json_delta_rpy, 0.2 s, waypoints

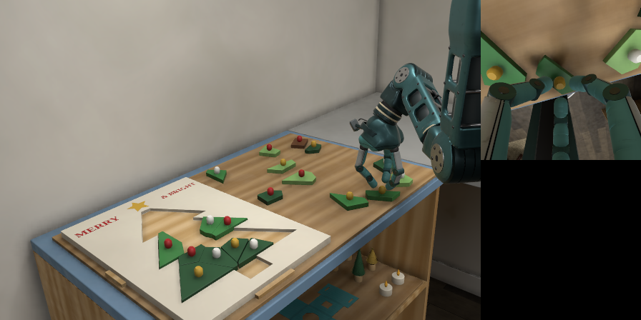R 321 -123 54, -6 -6 -100, -67 -74 8, 25, tips 0 -21 152, 18 11 153, -18 10 153. Base. Camera -279 785 566, 72 -58 -39, -64 -76 -6

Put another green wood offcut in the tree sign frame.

{"arm": {"position": {"x": 0.0, "y": 0.9, "z": -13.1}, "rotation": {"roll": -0.1, "pitch": -0.1, "yaw": 0.1}, "thumb": {"thumb_x": 0.0, "thumb_y": -0.1, "thumb_z": 0.0}, "index": {"index_x": -0.9, "index_y": 0.0, "index_z": 0.0}, "middle": {"middle_x": 0.8, "middle_y": 0.0, "middle_z": 0.1}}}
